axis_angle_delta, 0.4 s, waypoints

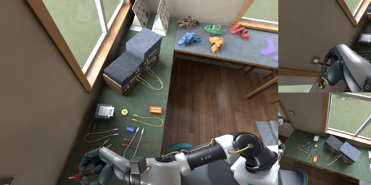R 564 -448 644, 98 -7 -18, -13 -93 -34, 1, tips 18 34 106, 19 57 108, 6 45 63, -10 43 56, -22 42 51. Base. Camera 426 -395 1054, -30 -37 -88, -81 58 3

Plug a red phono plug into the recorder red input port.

position: 0.0 0.0 0.0; gripper: 0.0; thumb: 0.0 0.4 -0.2; index: 0.1 -0.4 -0.2; middle: 0.0 0.0 -0.1; ring: 0.0 0.0 0.0; little: 0.1 -0.1 0.1
base: 0.0 0.0 0.0
